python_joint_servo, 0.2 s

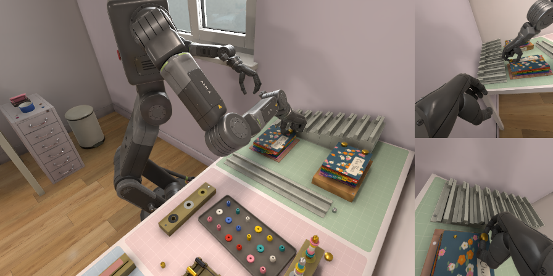R joints 24 42 -47 96 19 -54 45, 485 -234 37, 4 0 -100, 100 6 5, 7, tips 18 32 106, 18 62 108, 7 45 63, -10 43 56, -22 42 51. L joints 32 39 -55 103 57 -41 14, 432 55 112, -6 -37 -93, -80 58 -18, 31, tips 15 -24 124, 21 -70 125, 4 -69 125, -12 -70 122, -28 -72 109. Torso joints 394. Base. Camera -50 -902 644, 20 77 -60, 95 -30 -7
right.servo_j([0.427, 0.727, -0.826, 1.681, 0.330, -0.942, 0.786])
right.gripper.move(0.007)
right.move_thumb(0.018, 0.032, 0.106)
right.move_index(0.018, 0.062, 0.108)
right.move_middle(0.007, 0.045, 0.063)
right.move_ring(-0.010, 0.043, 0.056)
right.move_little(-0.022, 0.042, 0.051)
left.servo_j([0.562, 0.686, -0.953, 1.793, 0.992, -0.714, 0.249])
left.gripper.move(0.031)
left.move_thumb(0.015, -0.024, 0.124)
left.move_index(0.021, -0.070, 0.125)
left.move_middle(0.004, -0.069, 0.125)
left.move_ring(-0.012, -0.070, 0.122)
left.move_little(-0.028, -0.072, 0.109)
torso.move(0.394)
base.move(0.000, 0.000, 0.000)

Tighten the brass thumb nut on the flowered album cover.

right.servo_j([0.371, 0.513, -0.720, 1.667, -0.023, -1.337, 1.193])
right.gripper.move(0.000)
right.move_thumb(0.019, 0.036, 0.104)
right.move_index(0.019, 0.055, 0.105)
right.move_middle(0.006, 0.045, 0.063)
right.move_little(-0.022, 0.042, 0.050)
left.servo_j([0.562, 0.687, -0.953, 1.793, 0.993, -0.714, 0.248])
left.move_middle(0.004, -0.070, 0.125)
